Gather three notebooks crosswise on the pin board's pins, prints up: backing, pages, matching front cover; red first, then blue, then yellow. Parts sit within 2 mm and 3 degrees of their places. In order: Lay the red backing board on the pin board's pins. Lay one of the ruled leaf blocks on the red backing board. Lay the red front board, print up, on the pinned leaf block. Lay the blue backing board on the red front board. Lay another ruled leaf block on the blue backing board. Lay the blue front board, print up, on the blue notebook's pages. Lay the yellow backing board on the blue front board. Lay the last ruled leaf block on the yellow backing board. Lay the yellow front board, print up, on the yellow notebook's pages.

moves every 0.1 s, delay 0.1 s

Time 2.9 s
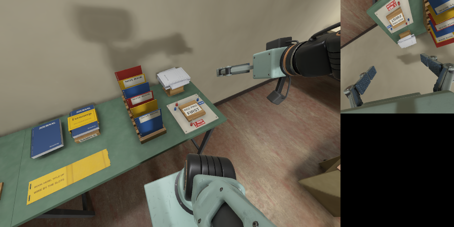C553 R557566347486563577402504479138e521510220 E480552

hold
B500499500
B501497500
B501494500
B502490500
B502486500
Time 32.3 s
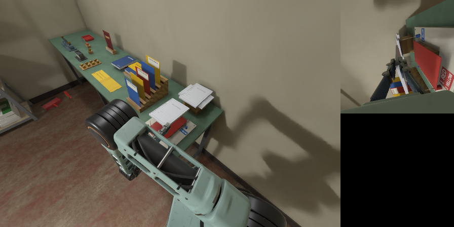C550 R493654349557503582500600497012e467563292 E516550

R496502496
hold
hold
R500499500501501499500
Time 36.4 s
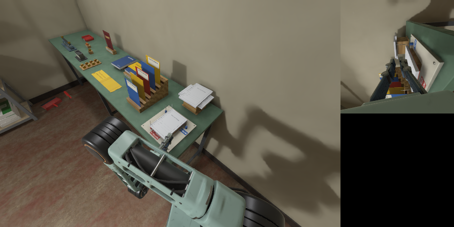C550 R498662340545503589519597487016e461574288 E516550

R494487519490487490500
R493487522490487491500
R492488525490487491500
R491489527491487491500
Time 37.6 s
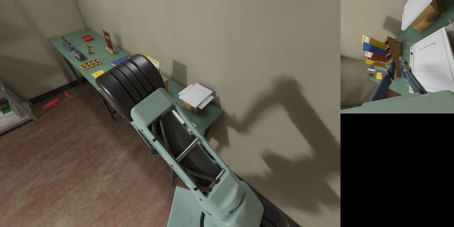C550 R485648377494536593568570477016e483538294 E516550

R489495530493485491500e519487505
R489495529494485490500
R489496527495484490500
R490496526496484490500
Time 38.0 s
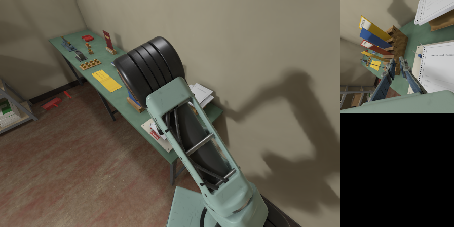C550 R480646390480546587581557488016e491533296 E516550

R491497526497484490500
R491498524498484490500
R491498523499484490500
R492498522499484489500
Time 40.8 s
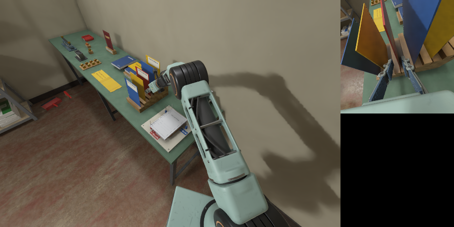C550 R460654431450570550570500571028e512556324 E516550

R500500500500500500472
hold
hold
hold
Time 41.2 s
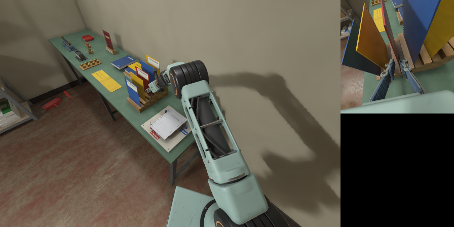C550 R460653431449570550570500571012e512556324 E516550

hold
hold
R501498500
R503485498
R507471494498501502500
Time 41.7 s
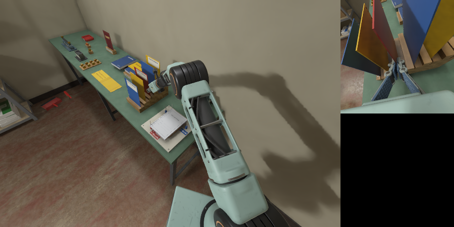C550 R461653431450570550570500571001e512556324 E516550

R514462487494502507500
R521463481491503511500
R526467478489504513500
R526471476488503514500e530475491
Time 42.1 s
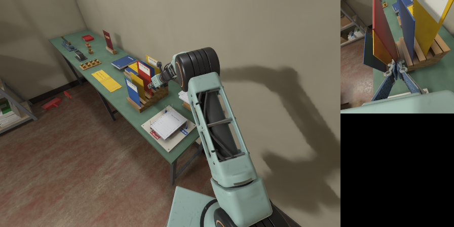C550 R466639426445569547572511569001e516544320 E516550

R525475476488503514500
R525479475488503514500
R524484474487502514500
R525489474486502513500
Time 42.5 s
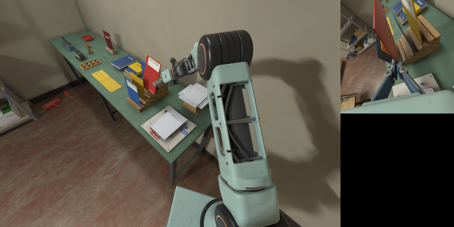C550 R477628415434564539571536561001e528534316 E516550

R525495474486502513500
R524500472486501513500
R524505471486501512500
R524510471486500512500
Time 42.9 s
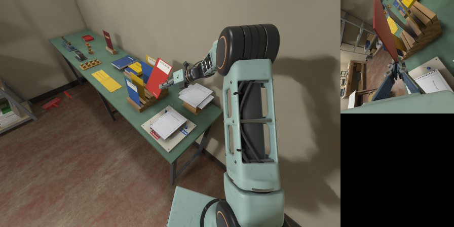C550 R488625404423557529563561549001e537532315 E516550

R522514471486500512500
R520518471486500512500
R517518471486499512500
R514519470486499512500
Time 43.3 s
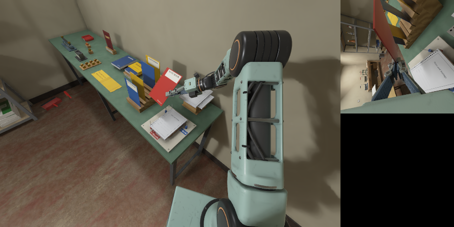C550 R498630391414548518551579533001e546535317 E516550

R511520471486499512500
R509521472486499512500
R507522472486499512500
R505522472486498512500
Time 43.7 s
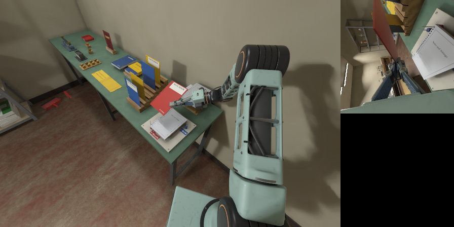C550 R503639379407535509536592516001e554545322 E516550

R501523472487498512500
R500523474488498511500
R498519478490499510500
R498515483492499507500
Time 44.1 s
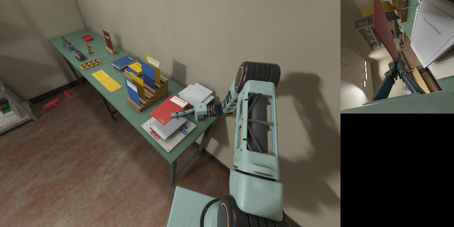C550 R504649367402518501518598497001e560559327 E516550

R499509490495499504500
hold
R500500500
hold
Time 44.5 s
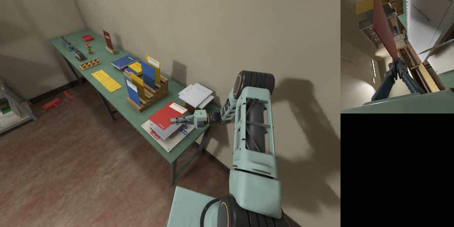C550 R504653362401511499511599489001e562566329 E516550

hold
hold
R501504499
R501508499
R501509500
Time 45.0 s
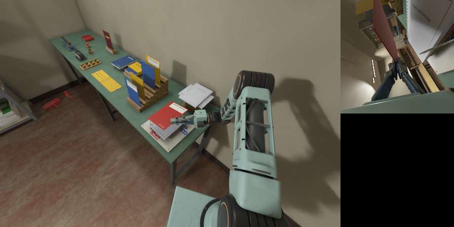C550 R504654362401511498511599489001e562566329 E516550

R500508500
R500509500
R500513500
R500521500
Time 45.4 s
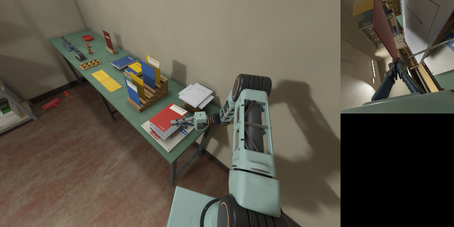C550 R504657362401511498511599489001e563570330 E516550

R500527500
R500524500
R500519500
R500510500
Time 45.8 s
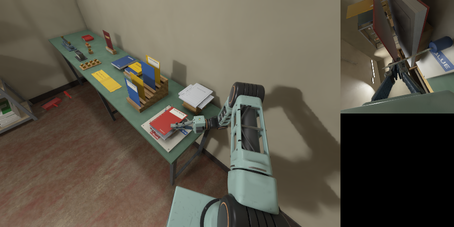C550 R504668362401511498511599489001e563579331 E516550

hold
hold
hold
hold
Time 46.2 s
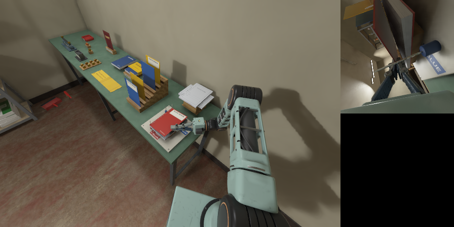C550 R504670362401511499511599489001e563581332 E516550

R500500500500500501510
R500500500500500501507
hold
hold
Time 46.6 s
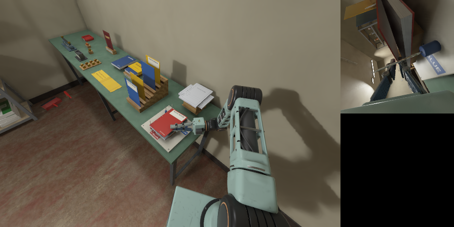C550 R504670362401510499510599489013e563582332 E516550

R505500497
R514500493
R522496490501500499500
R525489488502499498500
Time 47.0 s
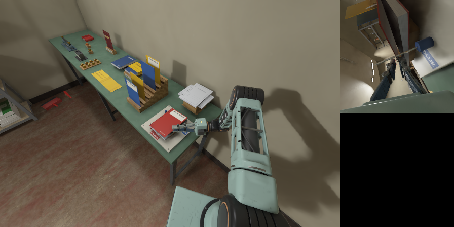C550 R508670360401511499511599490013e565581331 E516550

R520485491505497496500
R511487496509494493500
R503489502512492491500
R498490505513492490500
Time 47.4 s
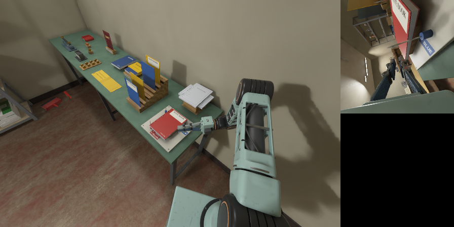C550 R515665357402519495519598501013e567573330 E516550

R496490509514494490500
R494490513514495490500
R492490516514495489500
R490490520514496489500
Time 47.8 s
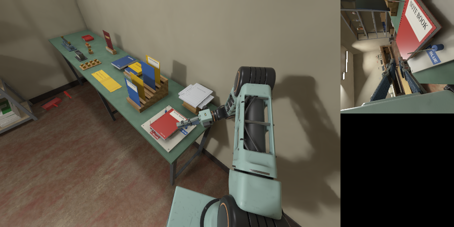C550 R513660362407535492533592523013e560561328 E516550

R488489524515497490500
R486490527515497490500
R484490530515498490500
R482490533515500490500
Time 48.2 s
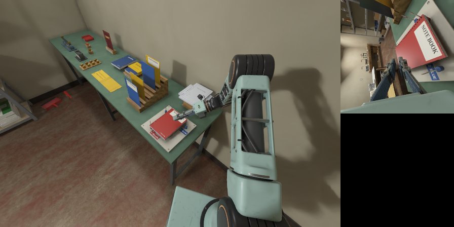C550 R508656372414550497544578544013e552551326 E516550

R481490536516500490500
R480490539516501490500
R479490540516501490500
R478490541516502490500
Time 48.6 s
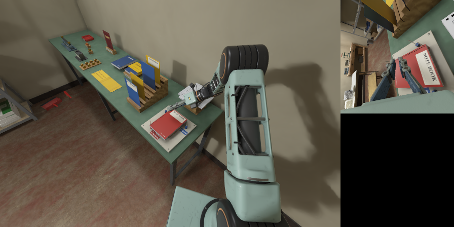C550 R499651388422562510554559560013e543544323 E516550

R478490542516502491500
R478490543516502491500
R479491543516502491500
R478491545516503491500
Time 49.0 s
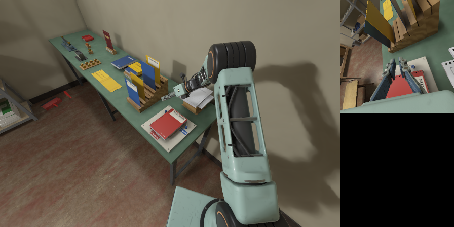C550 R489647407431567527562535570013e534542322 E516550

R478492545516503491500
R478492546517504492500
R481494542516504493500
R485496534513503494500
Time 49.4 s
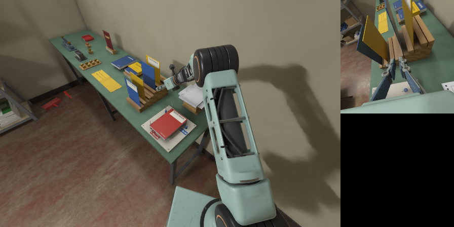C550 R480643426441567546568510573013e526545323 E516550

R489497523508502497500
R495499511504502499500
hold
hold
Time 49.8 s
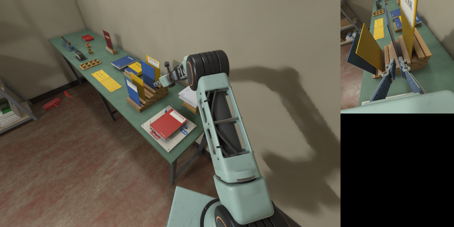C550 R476642434445564554570499571013e522548324 E516550

hold
hold
R494510507500500500515
R487518514
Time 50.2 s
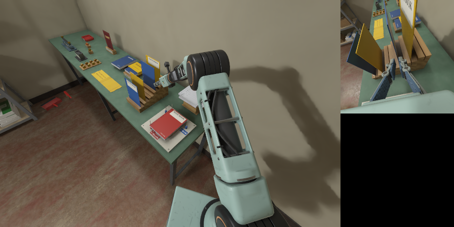C550 R476642435446564554570499571013e522548324 E516550

R484522516
R486516514
R492508507
R497503502
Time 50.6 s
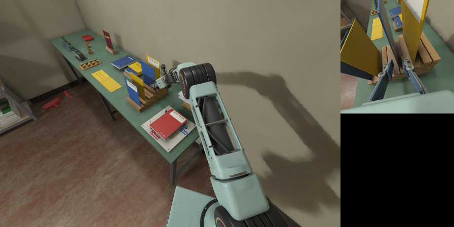C550 R469650440445564554570500571028e518560328 E516550

hold
hold
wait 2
R501500500500500500472
hold
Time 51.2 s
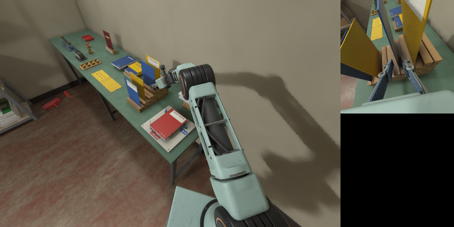C550 R469650441445564554570499571028e518561328 E516550

hold
hold
hold
hold
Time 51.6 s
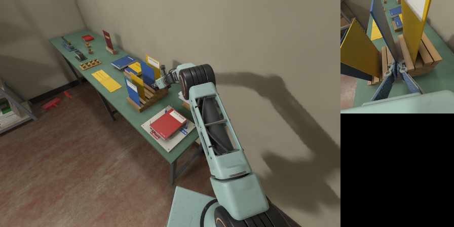C550 R469650440445564554570499571001e518561328 E516550

R501491499499501501500
R502476495499502502500e504479493
R501467489497506504500e504467487
R500469483495511507500e503464484
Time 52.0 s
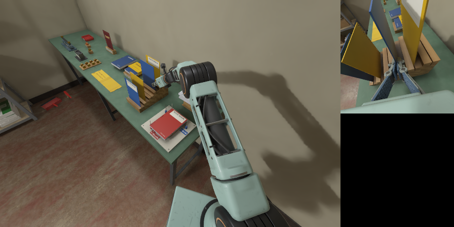C550 R470646439445564554571501570001e519557326 E516550

R496475479493514510500e502465482
R498478479493515510500e503468482
R499479480493514511500e504471482
R499480479494514511500
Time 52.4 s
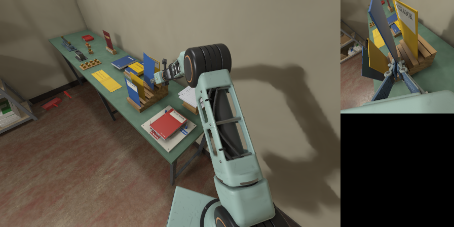C550 R470634432449562560582516554001e521541319 E516550

R499482480494514510500
R498484480494514511500
R498485480495515511500
R499486480495515511500
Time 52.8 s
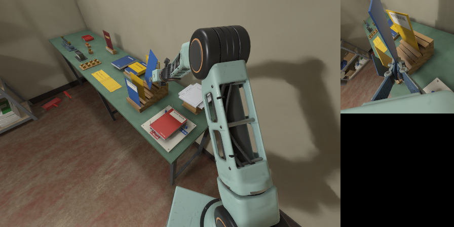C550 R469626423452559565588535534001e522530311 E516550

R499488481495514511500
R500489482496514512500
R500491483497515512500
R499493482497515512500
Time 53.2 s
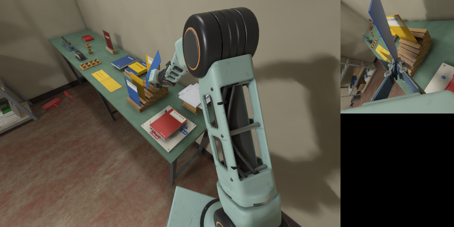C550 R469620414457556571585551512001e517523302 E516550

R499496483498515512500
R500498484498515512500
R500501484499515512500
R500504485500515512500e474502484
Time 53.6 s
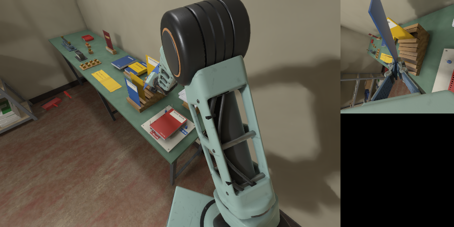C550 R469618407463552577574566491001e509519293 E516550

R501508485501515512500
R501512486502515513500
R502515486503514513500
R502517485504514512500
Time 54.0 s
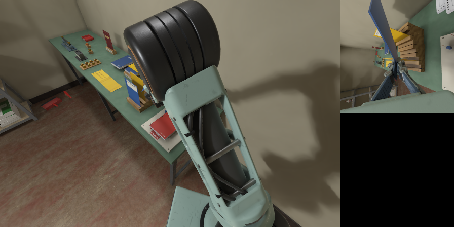C550 R469622400472545585557579477001e498521288 E516550

R503518483504514512500
R504519481504514513500
R505520480505514513500
R506522479505513513500e474524500
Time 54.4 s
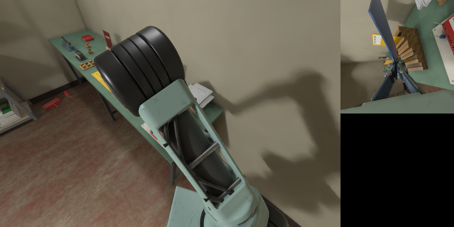C550 R470629393483535592535589472001e489527287 E516550

R506524477506512513500
R508525475507512513500
R510526473507512513500
R511528472508512513500
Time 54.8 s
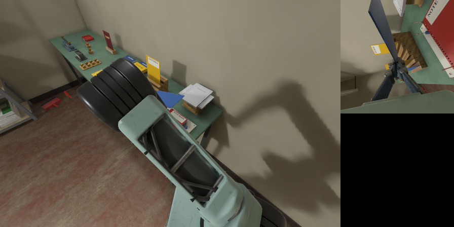C550 R473639383494525597512596476001e478539288 E516550

R510527473508510512500
R509523477507508510500
R507515484505505506500
R503507493
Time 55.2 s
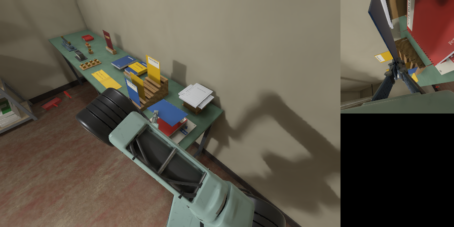C550 R478651371506514599491599486001e469554289 E516550

hold
R500500500499500500500
hold
hold
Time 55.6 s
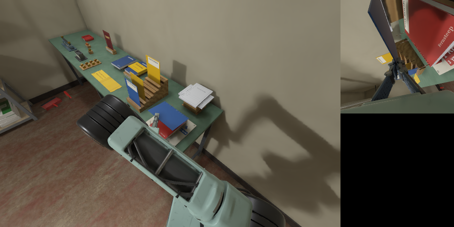C550 R479653369507512599488599488001e467557289 E516550

hold
R502505503
R503511505500501500500
R502512504
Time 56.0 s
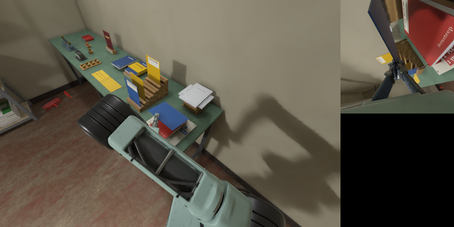C550 R479653370507513599488599488001e467558290 E516550

R500509501
R500509500e496510499
R500513500
R500520500
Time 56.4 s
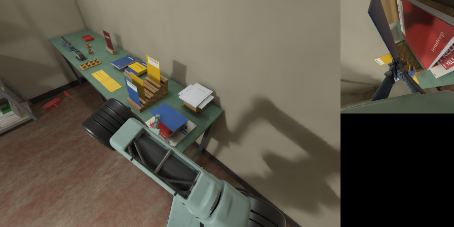C550 R479658371508513599488599488001e466562291 E516550

R500525500
R500524500
R500518500
R500509500
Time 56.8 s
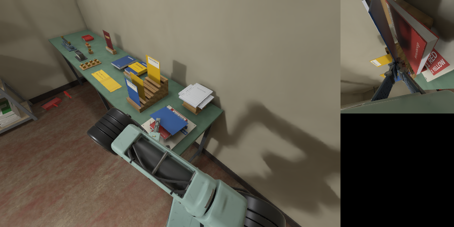C550 R479667371508512599488599489001e464572292 E516550

hold
R500500500
hold
hold
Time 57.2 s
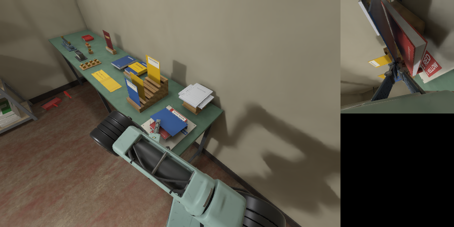C550 R479670371508513599488599488001e464574293 E516550

R500500500500500500510
R500500500500500500507
hold
hold
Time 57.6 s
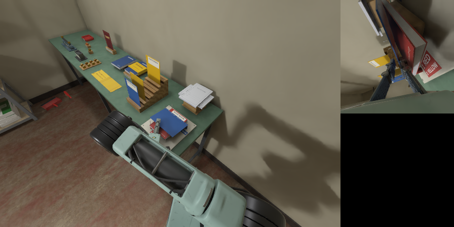C550 R479670371508513599488599488014e464574293 E516550

R497500495
R493500485
R490496478499500500500
R489490476497499500500
